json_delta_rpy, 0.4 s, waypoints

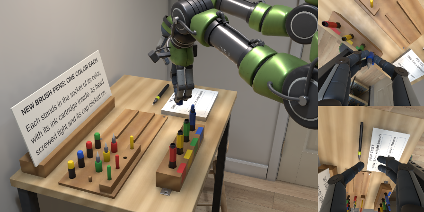R 525 -333 139, 0 1 -100, -97 -25 0, 30, tips 0 -24 145, 12 23 147, -12 23 146. L 426 -58 157, -2 3 -100, 59 -81 -4, 7, tips 0 13 145, 12 -12 147, -12 -11 146. Base. Camera 194 777 585, 29 -83 -47, -94 -33 1

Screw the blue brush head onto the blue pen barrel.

{"right": {"position": {"x": 0.1, "y": 0.1, "z": 0.0}, "rotation": {"roll": -0.3, "pitch": -0.6, "yaw": 0.4}, "thumb": {"thumb_x": 0.0, "thumb_y": -0.1, "thumb_z": 0.0}, "index": {"index_x": 0.0, "index_y": 0.5, "index_z": 0.0}, "middle": {"middle_x": 0.0, "middle_y": 0.1, "middle_z": -0.1}}, "left": {"position": {"x": -25.4, "y": -36.5, "z": 0.0}, "rotation": {"roll": -0.3, "pitch": 0.2, "yaw": 0.0}, "grip": 0.00, "thumb": {"thumb_x": 0.0, "thumb_y": -5.8, "thumb_z": -2.4}, "index": {"index_x": 0.0, "index_y": 6.8, "index_z": -2.3}, "middle": {"middle_x": 0.0, "middle_y": 4.0, "middle_z": -1.0}}, "base": {"forward": -0.6, "left": -0.3, "turn_left": 0.0}}
